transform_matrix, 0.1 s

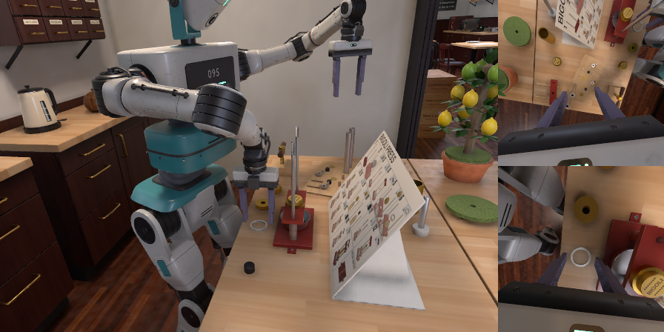R 269 1 31, 1 0 -100, 93 36 0, 70. L 399 395 349, 0 0 -100, -77 -64 0, 67. Base. Camera 720 -680 571, -52 75 -41, 83 55 -6
right matrix: -0.361 0.932 0.005 0.269 0.932 0.361 -0.001 0.001 -0.003 0.005 -1.000 0.031; gripper: 0.070
left matrix: 0.644 -0.765 -0.001 0.399 -0.765 -0.644 -0.003 0.395 0.002 0.002 -1.000 0.349; gripper: 0.067
base: 0.000 0.000 0.000

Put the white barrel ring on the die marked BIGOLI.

right matrix: -0.361 0.933 0.006 0.269 0.933 0.361 -0.001 0.001 -0.003 0.005 -1.000 0.028
left matrix: 0.643 -0.766 0.000 0.399 -0.766 -0.643 -0.003 0.395 0.002 0.002 -1.000 0.349
